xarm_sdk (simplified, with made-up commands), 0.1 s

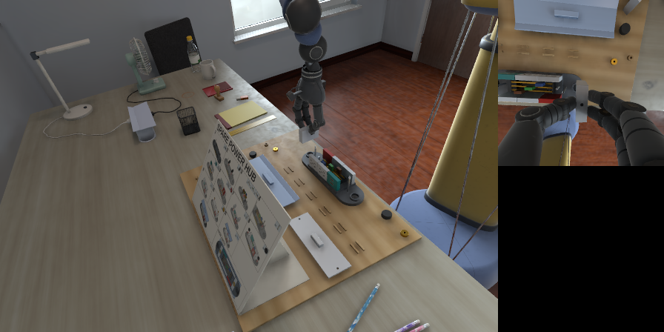R 571 -378 144, 0 -5 -100, -25 -97 5, 15, tips 0 -18 176, 15 19 178, -15 20 178. Camera 1191 188 707, -41 -64 -65, -77 62 -13
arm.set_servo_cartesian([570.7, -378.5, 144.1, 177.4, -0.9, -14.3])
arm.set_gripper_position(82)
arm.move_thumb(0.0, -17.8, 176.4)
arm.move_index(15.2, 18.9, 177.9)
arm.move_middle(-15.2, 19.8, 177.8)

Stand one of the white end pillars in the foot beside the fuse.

arm.set_servo_cartesian([580.6, -344.6, 153.8, 177.1, -0.5, -14.3])
arm.set_gripper_position(3)
arm.move_thumb(0.0, -4.1, 170.8)
arm.move_index(15.2, 6.8, 173.7)
arm.move_middle(-15.2, 9.5, 174.1)
